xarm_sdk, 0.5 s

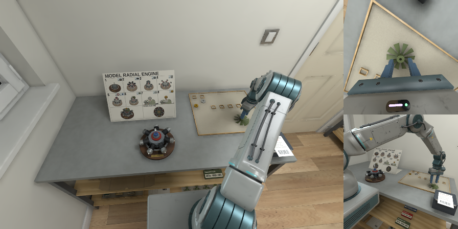R 596 -361 57, -1 -1 -100, -59 81 0, 39. Base. Head -5 48. Camera 2 143 766, 67 -6 -74, -9 -100 0
arm.set_servo_cartesian([595.7, -360.6, 57.3, -179.9, -0.4, -143.9])
arm.set_gripper_position(299)
base.move(0.0, 0.0, 0.0)
head.move(-4.9, 47.9)

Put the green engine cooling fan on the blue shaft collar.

arm.set_servo_cartesian([596.0, -360.9, 46.8, -179.8, -0.5, -144.3])
